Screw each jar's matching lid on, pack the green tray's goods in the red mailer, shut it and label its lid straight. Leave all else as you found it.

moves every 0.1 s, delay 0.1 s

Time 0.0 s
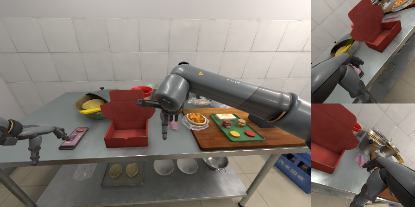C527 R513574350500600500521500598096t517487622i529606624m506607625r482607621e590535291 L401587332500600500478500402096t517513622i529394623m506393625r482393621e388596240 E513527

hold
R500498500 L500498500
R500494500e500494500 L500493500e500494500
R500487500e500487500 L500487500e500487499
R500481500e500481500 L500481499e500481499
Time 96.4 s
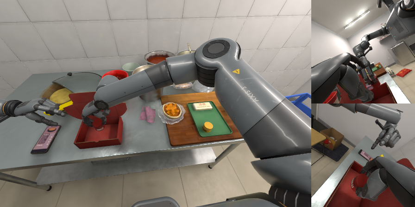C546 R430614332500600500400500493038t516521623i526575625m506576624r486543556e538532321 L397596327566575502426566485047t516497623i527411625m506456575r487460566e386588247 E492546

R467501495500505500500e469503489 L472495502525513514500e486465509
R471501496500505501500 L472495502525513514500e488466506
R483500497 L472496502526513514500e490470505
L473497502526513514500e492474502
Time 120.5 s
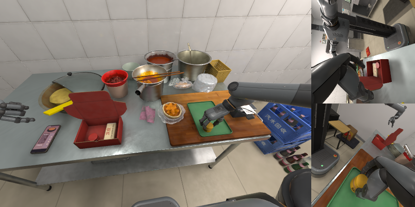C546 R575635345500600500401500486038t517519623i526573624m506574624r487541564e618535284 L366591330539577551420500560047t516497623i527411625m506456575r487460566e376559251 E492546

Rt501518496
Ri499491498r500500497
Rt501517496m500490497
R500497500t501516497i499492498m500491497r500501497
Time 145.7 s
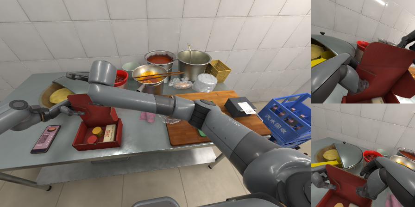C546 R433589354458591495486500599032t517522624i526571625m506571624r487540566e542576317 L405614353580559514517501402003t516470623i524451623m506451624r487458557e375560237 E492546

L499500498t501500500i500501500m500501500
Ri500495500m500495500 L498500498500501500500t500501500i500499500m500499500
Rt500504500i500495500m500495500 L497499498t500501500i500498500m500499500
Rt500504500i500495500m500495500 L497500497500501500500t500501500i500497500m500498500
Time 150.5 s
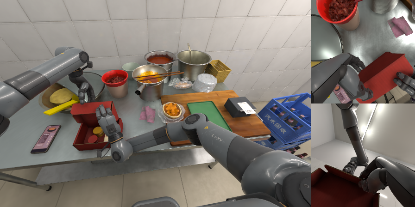C546 R435603343447502585500400502000t517540623i524554625m506555625r486543557e539587310 L413603356509564424508424436065t517494624i527413625m506413625r487460566e398552289 E492546

L501512488
L501509490
L500506494
hold
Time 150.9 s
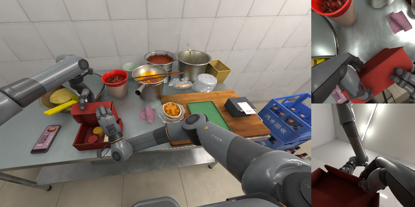C546 R435603343447502585500400502000t517540623i524554625m506555625r486543557e539587310 L413607351509564424507423437065t517495624i527413625m506413625r487460566e394554284 E492546

Li500499500m500501500
R500503502 Lt500494500i500501500m500503500r500500499
R500500501500500500500 L500501500t500492500i500502500r500500497
Lm500503500
R500501501t506528486i499488495m500486493 Lm500504500r500500497
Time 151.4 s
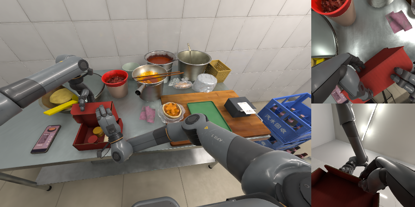C546 R435603343447501585500400502000t517540623i524553625m506555625r486543557e539587310 L413608351509564423508423437065t517494624i527413625m506413625r487460565e393554284 E492546

Lr500500497
R500500500500500500500
Lr500499498
Lr500499498
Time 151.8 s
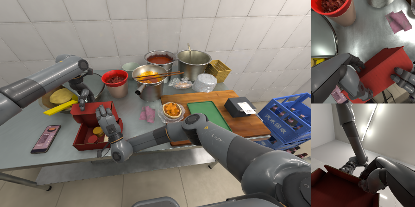C546 R435603343447501585500400501000t517539623i524553625m506554624r486543557e539587310 L413607351509564424507423437064t517494624i527414625m506414625r487460561e393554284 E492546

hold
Rt506527487m500487493
Rt503514495i500495498m500494497 L500502500r500500501
Rt500499500i500501500m500500501 L500504500501500500500r500500502
Rm500501500 L500505500502500500500
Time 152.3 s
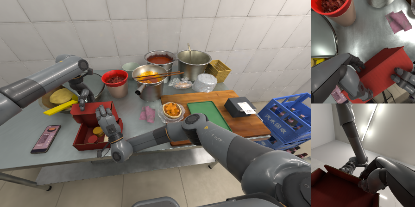C546 R435603343447501585500400501000t517539623i524553625m506555624r486543557e539587310 L413608351509564424508423437064t517495623i527414625m506414625r487459560e393554284 E492546

Rt500499500i500502500m500502500 L500505499502500500500m500502500r500500502
R500501500499500500500t500500499i500503500m500503499 L500505499502500501500
R501502499498500500500t500499499i500504500m500504500 Lt501491500
R502502498t500493499i501510500m500509500r500499504
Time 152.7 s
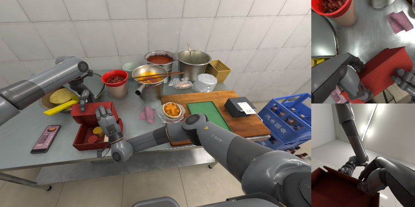C546 R435603342447502585500400502006t517534624i524556625m506557624r486543557e539587310 L413609351509566425508425434063t517495623i527414625m506416625r487459562e392554283 E492546

R503501497t500489499i501512500m500510500r500499505
R503501495t501488500m500508500r500499505
R504500493t500495500r500499505
R507499488t500501501r500499505 L500501500
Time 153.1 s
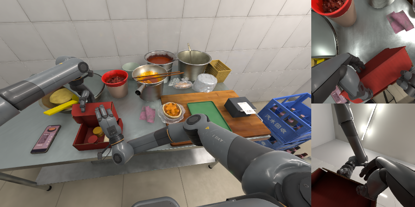C546 R436604341447503585500400503028t517523623i525567625m506567624r487541562e540588310 L413609351509566426508425434061t517493623i527414625m506416625r487459562e392555282 E492546

R511498482
R518497481498501500500
R525495482495502499500r500500501
R533493484493502499500e531496506
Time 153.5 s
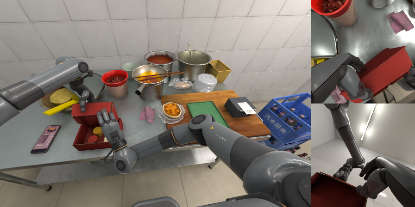C546 R443603333448505585499400506026t517525624i525568625m506568624r487540566e545589311 L413609351509566426508425434061t517493623i527414625m506416625r487459562e392555282 E492546

R541492486490503499500e537494505
R546492487489504498500e541493503
R547492486488504498500e542494499
R542492488489503499500e538494497
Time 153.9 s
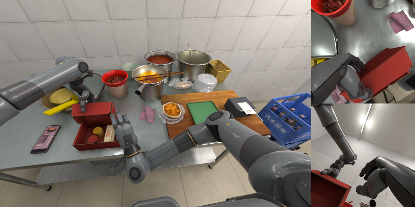C546 R461600327452520586497402521026t517525624i525568625m506568624r487540567e561586313 L413609350509566426508425434061t517493623i527414625m506416625r487459562e392555282 E492546

R534493490491503499500e530494496
R521497494495502499500
R508499498 Lt500495501
Lt500492500i500503499m500504499
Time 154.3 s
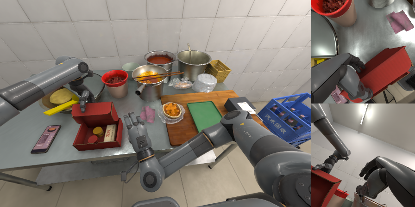C546 R473598324455530584496405532026t517525624i525568625m506568624r487540567e574584312 L413609351509566426508425434061t517492623i527414625m506416625r487459562e392555282 E492546

Li500503500
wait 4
Lt501493500
hold
hold
L501501493507499500500
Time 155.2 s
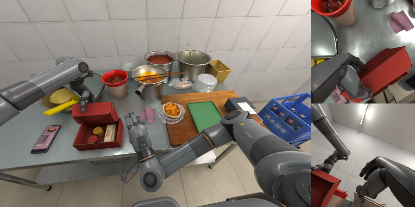C546 R473598324455530584496405531026t517525624i525568625m506568624r487540567e574584311 L413609350509566426508425434058t517491624i527417625m506417624r487459562e392555282 E492546

L502501486514499501500
L502503482518499501500m500501500
L502505482518499502500
L502506483518499502500
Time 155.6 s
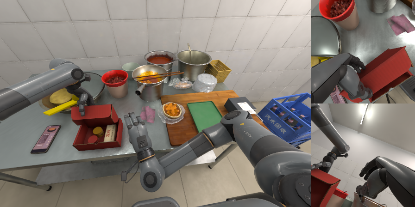C546 R473598324455530584496405531026t517525624i525568625m506568624r487540567e574584311 L414610346508578438510437423058t516492624i527417625m506418624r487459562e384553271 E492546

L502508484517500502500
L502509483517500502500
L502509483518500501500t501491500m500501500
L502510484518500501500r500500499
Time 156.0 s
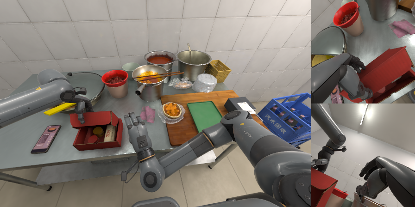C546 R473598324455530584496405531026t517525624i525568625m506568624r487540567e574584312 L414613340505591460512459409058t516492624i527417625m506418624r487459562e377550255 E492546

L502511485518500502500t502492500
L502513486518499502500
L502514487518499501500
L501514489518500501500r500500501
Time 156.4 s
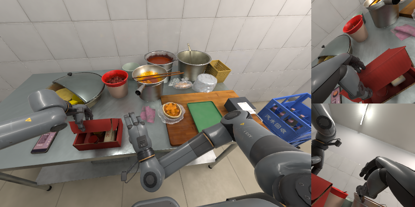C546 R473598324455530584496405531026t517525624i525568625m506568624r487540567e574584312 L415617334502599485513485402058t516491624i527417625m506418624r487459562e374544240 E492546

L501515489518500501500
L502516490517500501500t501493500
L502517491517500502500
L502518492517500502500e499511491
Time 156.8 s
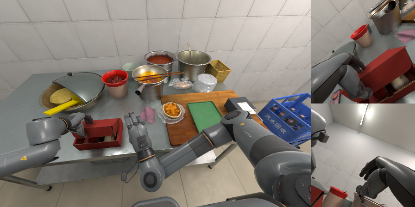C546 R473598324455530584496405531026t517525624i525568625m506568624r487540567e574584312 L416622330499599511513511401057t517491624i527417625m506417624r487459562e374542231 E492546

L501517493516500501500t501494500
L501512496510500500500
hold
hold
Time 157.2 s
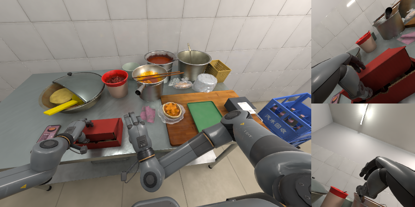C546 R473598324455530584496405531026t517525624i525568625m506568624r487540567e574584312 L416628328496595532512532406058t517490624i527417625m506416624r487459563e374546228 E492546

hold
L501500501492500499500t500497500m500501500
L501499502484500498500t501500500i500500501m500500501
L501500502480501497500t500501500i500499500m500499500
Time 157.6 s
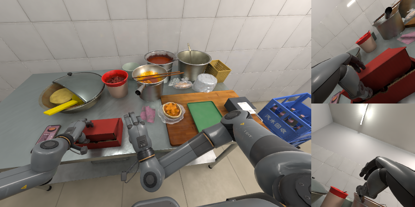C546 R473598324455530584496405531026t517525624i525568625m506568624r487540567e574584312 L416628328496596528512529405058t517491624i527416625m506416624r487459563e374545228 E492546

L501501502480501497500t500501500i500498500m500498500
L501502502480500498500t499500500i500497499m500498500
L501503501479500498500t500501500i500497500m500497501
L500504501479501497500
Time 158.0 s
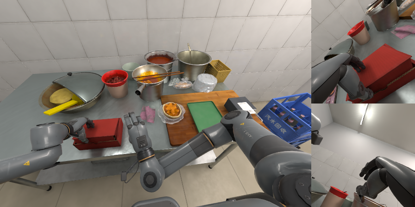C546 R473598324455530584496405531026t517525624i525568625m506568624r487540567e574584312 L416628327500600501513501401063t517494624i527415625m506415623r487459563e374543233 E492546

L501505501481501498500
L501503500488500499500
L501502499
L500501499
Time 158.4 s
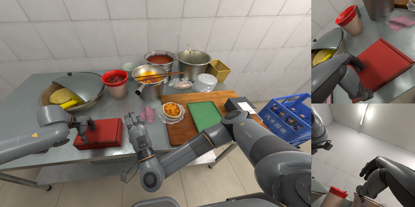C546 R473598324455530584496405531026t517525624i525568625m506568624r487540567e574584311 L417629327503597476512476404066t517495624i527412625m506412625r487459563e374546240 E492546

L500501499500500500500
hold
L500503500
L500506500
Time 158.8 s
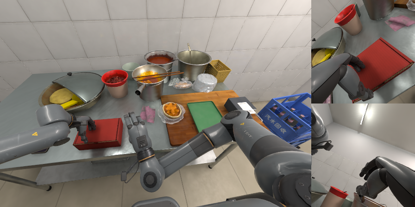C546 R473598324455530584496405531026t517525624i525568625m506568624r487540567e574584311 L417629327504597476512476404066t517495624i527412625m506412625r487459563e374546240 E492546

L500507499i500501500
L500507499i500501500
L500509499
L500500500499500500500
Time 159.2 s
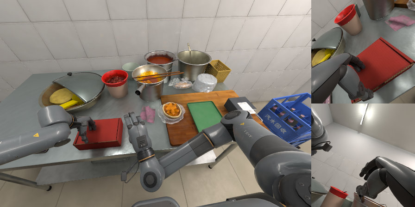C546 R473598324455530584496405531026t517525624i525568625m506568624r487540567e574584312 L417630327503597477512477403066t517495624i527413625m506412625r487459563e374547241 E492546

L500500498
hold
Lr500500502
Li500499500
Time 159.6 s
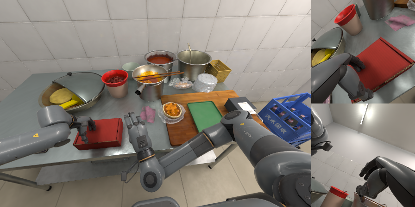C546 R473598324455530584496405531026t517525624i525568625m506568624r487540567e574584311 L417630327503597477512477403066t517495624i527413625m506412625r487459563e374547240 E492546

hold
hold
Re508512489 L500501499499500500500
Re516525478
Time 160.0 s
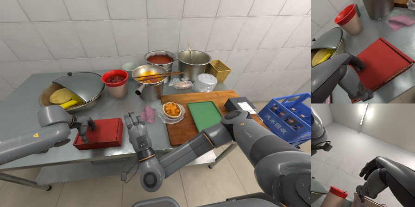C546 R473598324455530584496405531026t517525624i525568625m506568624r487540567e574584311 L417630327503597477512476404066t517495624i527413625m506412625r487459564e374547240 E492546

Re518530471
Re516529469
Re514527467 L500501500
R500501500e511526466
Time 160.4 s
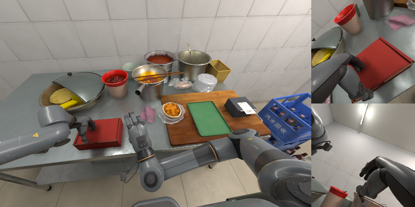C546 R473598324455530584496405532026t517525624i525568625m506568624r487540567e581595300 L417630327503597476512476404066t517495624i527412625m506412625r487459564e374547240 E492546

Re509524464
Re507523463
Re504522461
R501501500e502521460 Li500501499
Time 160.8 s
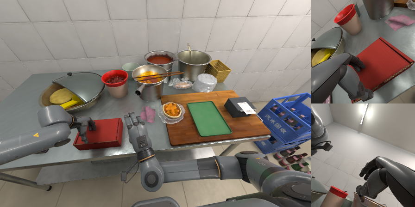C546 R473598324455530584496405532026t517525624i525568625m506568624r487540567e585606285 L417630327503597476512476404066t517495624i527412625m506412625r487459564e374547240 E492546

Re500518459
Rt500501500i500499500m500499500e497516458
R509503505496501498500e501511460 L500492498
R522506514490503496500e510503470 L500481495i500499501
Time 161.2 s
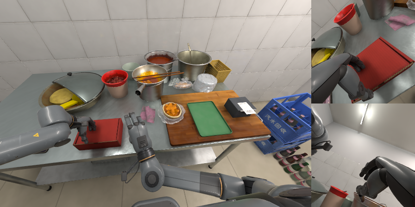C546 R474598324456531584496405532025t517526624i525568625m506568624r487540567e585615267 L417630326503597476512476404066t517495624i527413624m506412624r487459564e374547240 E492546

R536508523484504494500 L498474496500504500500r500501501
R546510531479506491500 L494474499500510500500
R552512535476507490500e519491490 L488482503500516500500r500501502
R552513536476508490500e519488502 L483492506500522500500
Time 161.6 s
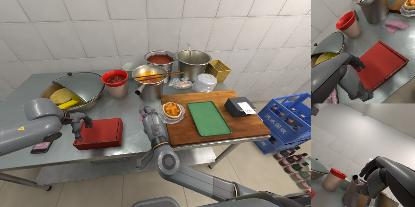C546 R490603335466556576489418556024t517526624i525567625m506567624r487540567e591614256 L415619325501597476503476403066t517495624i527412625m506412625r487460565e374540237 E492546

R552514537475508490500e519486513 L481497509500525500500
R552514538475508489500e518483522 L481499510500525501500
R553514535476507490500e520480524 L481499509500525501500
R555513532479506491500e522476521 L481499508500525500500
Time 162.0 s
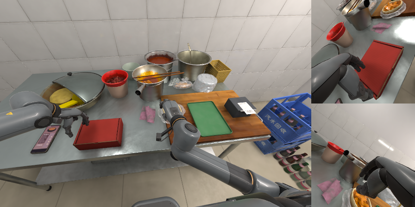C546 R513610351483583553486445582024t517526624i525567625m506567624r487540567e600608260 L407618329492597477469476408066t517495624i527412625m506412625r487460567e375537237 E492546

R560509523486503496500 L481499508500525500500
R564503512496500502500 L481499508500525501500
R566501502504497507500 L482498507500526501500
R568500496509495510500 L481498507500526501500
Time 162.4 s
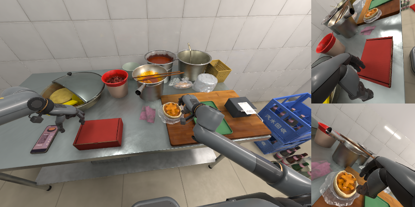C546 R540614359486591540486459590024t517526624i525567625m506567624r487540567e613596259 L398618332484597481437475426066t517495624i527412625m506412625r487460567e375540240 E492546

R567500495510494510500 L481499507500525501500
R567500496510495510500 L480500508500525501500
R568500497510495511500 L480500508500524500500
R569501497510495511500 L482499508500523500500
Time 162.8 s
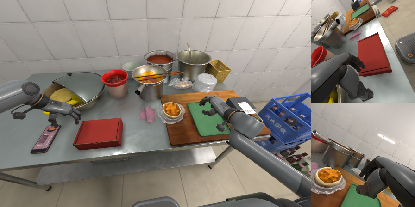C546 R568613358469581550487445582024t517526624i525567625m506567624r487540567e621583235 L389617336478597489414475455066t517495624i527412625m506412625r487460567e375544246 E492546

R568503496511495510500e501489486 L488499505500516501500
R567506495512496508500e498499493 L496500502500507501500
R564512494512498506500e496508499
R562515493513499504500e495514505
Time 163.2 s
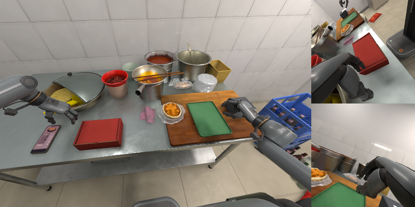C546 R597615356455567559490430571024t517526624i525567625m506567624r487540567e622578227 L385617337476597493407475472066t517495624i527412625m506412625r487460567e376548251 E492546

R560517493513500502500
R559518494513500501500
R558518494513500502500
R557517494513500502500 L500500500
